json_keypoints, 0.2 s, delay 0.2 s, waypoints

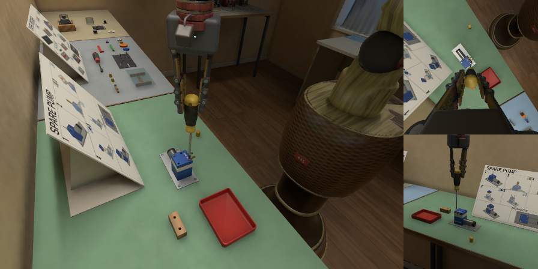R 620 -115 267, 0 1 -100, -78 63 0, 31. Camera 835 240 533, -44 -62 -66, -85 53 6
{"arm": {"points": [619.5, -116.1, 386.9, 639.4, -131.4, 266.8, 599.8, -99.4, 267.0]}}

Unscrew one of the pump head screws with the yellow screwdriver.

{"arm": {"points": [618.6, -115.5, 379.8, 627.0, -122.1, 259.8, 611.7, -108.9, 259.7]}}
